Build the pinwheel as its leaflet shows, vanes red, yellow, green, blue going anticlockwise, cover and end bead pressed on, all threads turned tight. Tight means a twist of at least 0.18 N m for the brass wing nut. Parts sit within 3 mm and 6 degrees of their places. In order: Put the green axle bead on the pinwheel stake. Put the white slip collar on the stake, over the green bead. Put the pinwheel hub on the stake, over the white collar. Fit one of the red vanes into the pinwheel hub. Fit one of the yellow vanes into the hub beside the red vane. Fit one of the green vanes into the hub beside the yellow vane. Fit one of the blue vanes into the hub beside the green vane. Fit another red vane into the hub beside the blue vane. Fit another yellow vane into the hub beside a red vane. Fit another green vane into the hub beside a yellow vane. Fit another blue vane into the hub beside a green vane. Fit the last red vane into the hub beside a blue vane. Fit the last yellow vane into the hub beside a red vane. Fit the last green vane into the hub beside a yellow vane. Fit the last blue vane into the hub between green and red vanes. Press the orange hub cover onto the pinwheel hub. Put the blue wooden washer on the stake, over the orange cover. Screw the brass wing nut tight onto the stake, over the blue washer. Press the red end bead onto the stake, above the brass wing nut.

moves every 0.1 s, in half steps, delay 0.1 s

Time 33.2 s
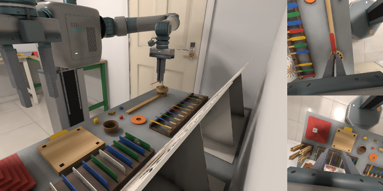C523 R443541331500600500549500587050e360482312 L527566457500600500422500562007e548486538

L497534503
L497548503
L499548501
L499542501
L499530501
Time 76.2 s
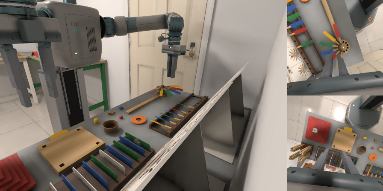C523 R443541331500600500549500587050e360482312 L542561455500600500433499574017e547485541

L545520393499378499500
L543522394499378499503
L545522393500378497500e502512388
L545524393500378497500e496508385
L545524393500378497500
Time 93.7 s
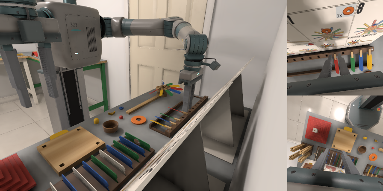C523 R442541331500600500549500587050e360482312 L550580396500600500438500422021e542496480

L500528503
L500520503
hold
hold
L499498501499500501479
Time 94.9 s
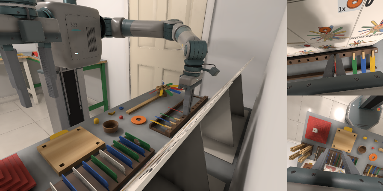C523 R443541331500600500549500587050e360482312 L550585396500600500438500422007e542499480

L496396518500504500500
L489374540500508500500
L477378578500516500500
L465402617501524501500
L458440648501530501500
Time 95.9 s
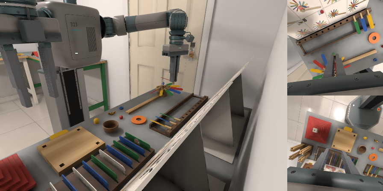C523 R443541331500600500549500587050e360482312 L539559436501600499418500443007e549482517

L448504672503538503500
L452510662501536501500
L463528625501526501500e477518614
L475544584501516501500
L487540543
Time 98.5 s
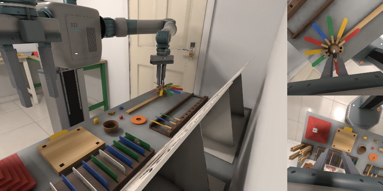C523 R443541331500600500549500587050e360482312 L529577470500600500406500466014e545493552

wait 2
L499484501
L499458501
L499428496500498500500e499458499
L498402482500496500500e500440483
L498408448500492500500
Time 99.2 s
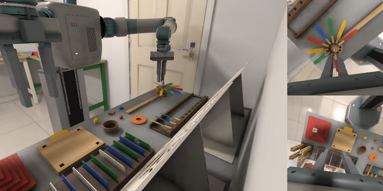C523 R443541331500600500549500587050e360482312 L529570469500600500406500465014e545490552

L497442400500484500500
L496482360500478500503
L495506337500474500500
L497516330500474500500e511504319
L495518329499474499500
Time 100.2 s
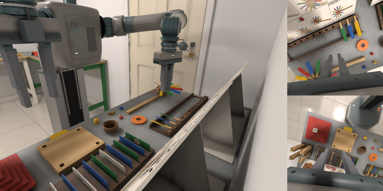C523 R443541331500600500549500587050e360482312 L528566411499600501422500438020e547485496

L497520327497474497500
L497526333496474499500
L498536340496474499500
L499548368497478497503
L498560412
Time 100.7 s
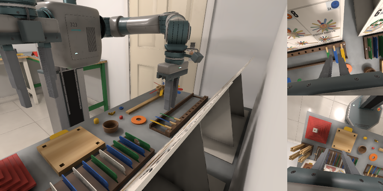C523 R442541331500600500549500587050e360482312 L528571377499600501434500425020e534492464

L501554456
L503536486
L503516497
hold
hold
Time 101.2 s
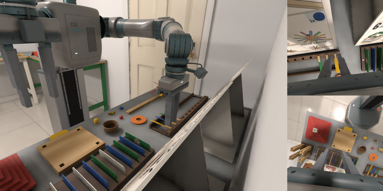C523 R443541331500600500549500587050e360482312 L528579368500600500438500422023e526499453

hold
L500498503
hold
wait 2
L500508503500498500500
L501520504
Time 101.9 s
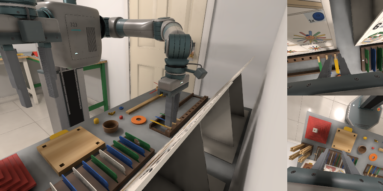C523 R443541331500600500549500587050e360482312 L528580368500600500438500422023e526499453

L500530506
L499528504
L499520504
hold
hold
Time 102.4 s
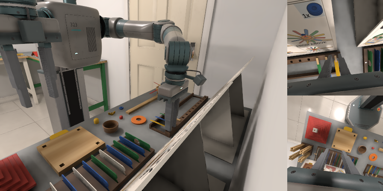C523 R443541331500600500549500587050e360482312 L528585368500600500438500421023e526502452

L499498501499500501477
hold
L500498503
L500498503500500500500
hold
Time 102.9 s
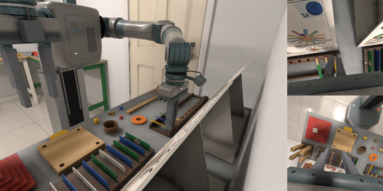C523 R443541331500600500549500587050e360482312 L528585368500600500438500421007e526502453

hold
L499472504
L497442506
L499402516
L499378535e522422529
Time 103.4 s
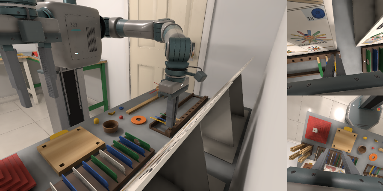C523 R443541331500600500549500587050e360482312 L528580368500600500438500421007e526500453

L499378574
L496398610
L497436644501502501500
L496466663
L496488671
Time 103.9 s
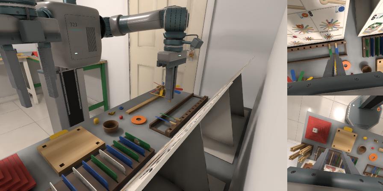C523 R443541331500600500549500587050e360482312 L528560386501600499438500422007e536485468

L495496673
L496500674
L495500675501502501500
L495500675e526494655
L495500675e516494657
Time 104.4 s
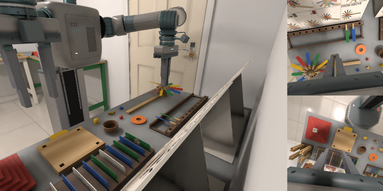C523 R443541331500600500549500587050e360482312 L527559420501600499437500422007e547482500

L495500673e507500660
L495502673503502503500e497504661
L495506670
L495514661
L495530623
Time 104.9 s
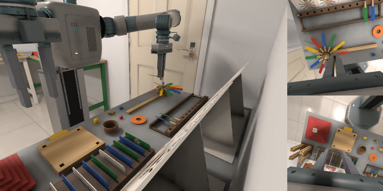C523 R443541331500600500549500587050e360482312 L526560454500600499436500423007e548481533

L496544579
L498538540
hold
hold
hold
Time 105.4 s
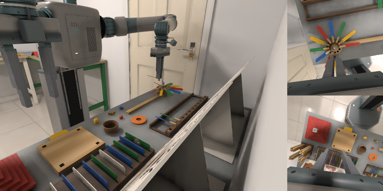C523 R443541331500600500549500587050e360482312 L526566467500600500436500423007e546486549

L497500503
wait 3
L499500501
hold
hold
L499516501
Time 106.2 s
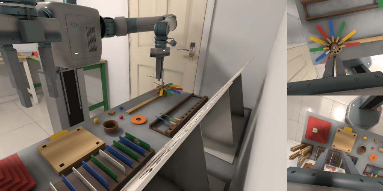C523 R443541331500600500549500587050e360482312 L526566468500600500436500423007e546487549

L499532501
L500546500e504522490
L500548500499502499500
L500542500
L499532501
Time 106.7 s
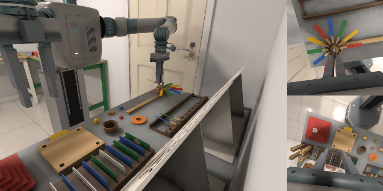C523 R443541331500600500549500587050e360482312 L526574467500600500436500423007e546490548

L499518501
hold
hold
hold
hold
L499498501500500500510
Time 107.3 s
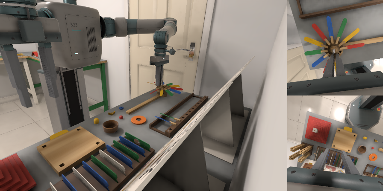C523 R443541331500600500549500587050e360482312 L526577467500600500435500424007e546492548

L499498501500500500507
hold
hold
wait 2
L500486503
L500460503
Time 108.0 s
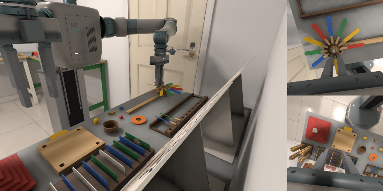C523 R443541331500600500549500587050e360482312 L526577467500600500435500424014e546492548

L500428494
L500402483e498444487
L505410449500498500503e506444450
L514444405e515462404
L520484364e520486358
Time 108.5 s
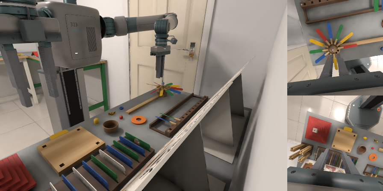C523 R442541331500600500549500587050e360482312 L526562463500600500436500423017e546484546

L524508343e517502338
L524518334500498500500e510512337
L524520334e500518339
L522522333499498499503e490522338
L522524333e480526339
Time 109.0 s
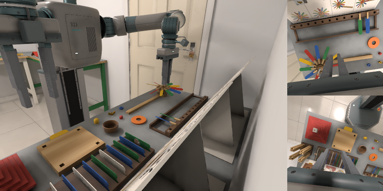C523 R443541331500600500549500587050e360482312 L532564431499600501437500423017e549483516

L525524333497498497500e470526341
L525524333
L524530337496498499500
L524540343
L520552372497498497503
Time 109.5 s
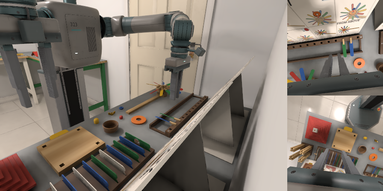C523 R443541331500600500549500587050e360482312 L537569397499600501438500422020e543489483

L515560415
L508556457
hold
hold
L501504501
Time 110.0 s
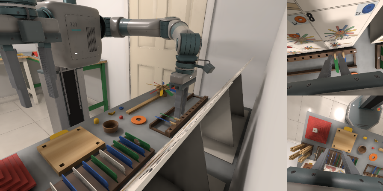C523 R443541331500600500549500587050e360481312 L539579382500600501438500421023e536497466

hold
hold
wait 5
L499496504
hold
hold
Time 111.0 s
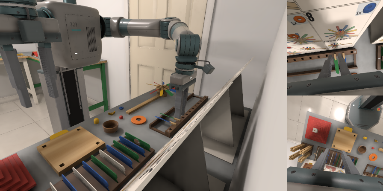C523 R443541331500600500549500587050e360481312 L539580382501600500438500421023e536497466

hold
L500508503
L500520503
L499530504
L499530504
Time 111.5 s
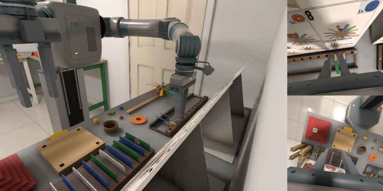C523 R443541331500600500549500587050e360481312 L539582382501600500438500421023e536498467

L499520504
hold
hold
L499498501499500501477
hold
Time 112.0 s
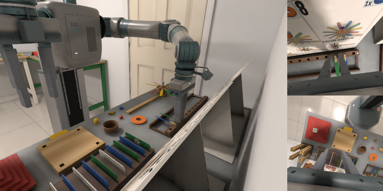C523 R443541331500600500549500587050e360481312 L539585383500600500438500421018e536501466

hold
L500498503500500500500
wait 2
L499472501
L499444504
L497404514500498500500
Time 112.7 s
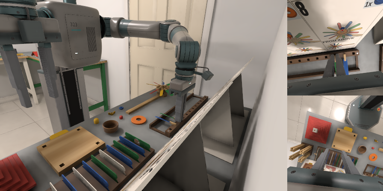C523 R443541331500600500549500587050e360481312 L539585382500600500438500421007e536500466

L494380533500496500500
L487382568500490500500
L481398604501482501500
L476434638501476501500
L473464655501474501500e545464638
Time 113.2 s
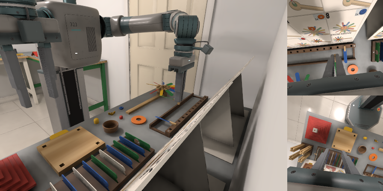C523 R442541331500600500549500587050e360481312 L538564391501600499442500419007e540487476

L471486663501472501500e540474644
L469496668501472501500e531480644
L468498669503472503500
L468500669503472503500
L469500668503470503500
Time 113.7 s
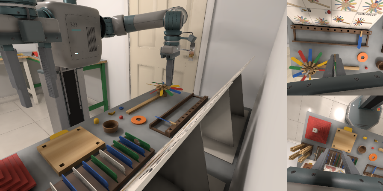C523 R443541331500600500549500587050e360482312 L532559422501600499458500409007e548481506

L469502668501470501500
L469506665501472501500
L470514655501474501500
L477530616501480501500e486518604
L486542575
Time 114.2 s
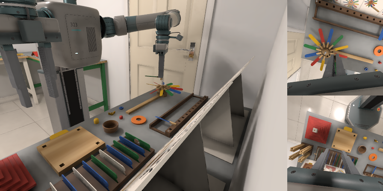C523 R443541331500600500549500587050e360482312 L526560455501600499477499403007e548481537

L492538537501494501500
hold
hold
hold
hold
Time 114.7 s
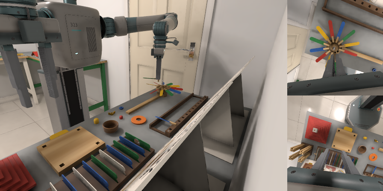C523 R443541331500600500549500587050e360482312 L524566464500600500482500402007e546485545

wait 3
L499500501
hold
hold
L499516501
L499534501500498500500
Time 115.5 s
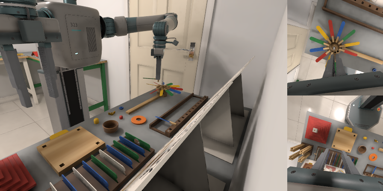C523 R443541331500600500549500587050e360482312 L524566464500600500482500402007e546485545

L500546500
L500548500
L499542501
L499532501
hold
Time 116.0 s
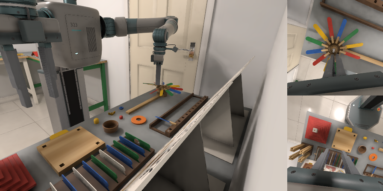C523 R443541331500600500549500587050e360482312 L524575464500600500483500401007e547490544

L500508503
hold
hold
hold
L499500501500500500510
L499500501500500500507
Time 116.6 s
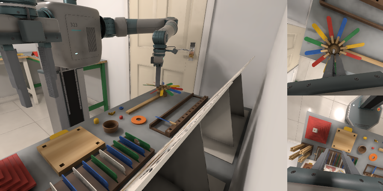C523 R443541331500600500549500587050e360482312 L524577464500600500483500401007e547491544

hold
hold
hold
hold
L499484501
L499456501e497470500
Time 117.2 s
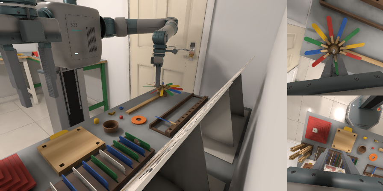C523 R443541331500600500549500587050e360482312 L524577464500600500483500401014e547491543

L501426493e497452497
L501400479500504500500e497436483
L505410443500510500503
L509446398500518500500
L513486360500524500500
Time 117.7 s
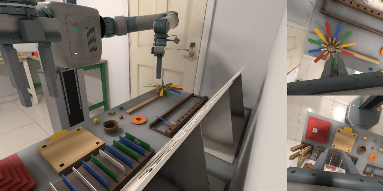C523 R442541331500600500549500587050e360482312 L525562459500600500480500402017e547483541

L515510337500526500500
L515518329500528500500
L514522327499528499500e491520333
L514522327497528500503e480520333
L515524329497528500500
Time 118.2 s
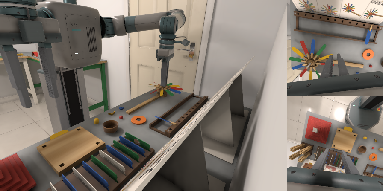C523 R443541331500600500549500587050e360482312 L528564425500600501463501407020e549483510

L516524327497528500500
L516524327497528497500
L517530330497528497500
L515538337497528497500
L512552367497522497503
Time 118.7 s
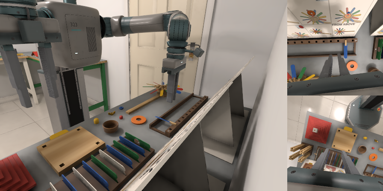C523 R443541331500600500549500587050e360482312 L532569390499600501445501416020e541489477

L508562411497516497500
L506556453
L505538483
hold
hold
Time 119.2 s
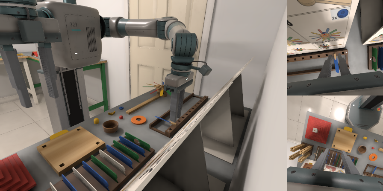C523 R443541331500600500549500587050e360481312 L533579375500600501438501422023e531498459

hold
hold
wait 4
L499496504
hold
hold
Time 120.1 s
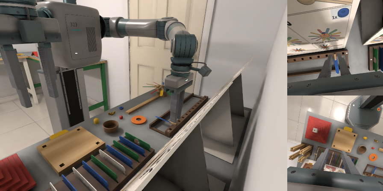C523 R443541331500600500549500587050e360482312 L534580375500600500438500422023e531498459

hold
L499510504
L499520504
L500530506
L499528504
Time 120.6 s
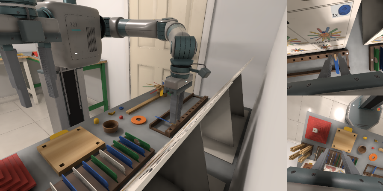C523 R442541331500600500549500587050e360482312 L534582375500600500438500422023e531499459

L499520504
hold
hold
L500498503499500501477
hold
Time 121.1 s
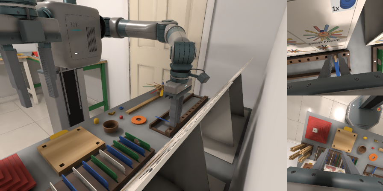C523 R443541331500600500549500587050e360482312 L534585376500600500438500422023e531501459

hold
hold
hold
hold
L499472501
L499442504500498500500
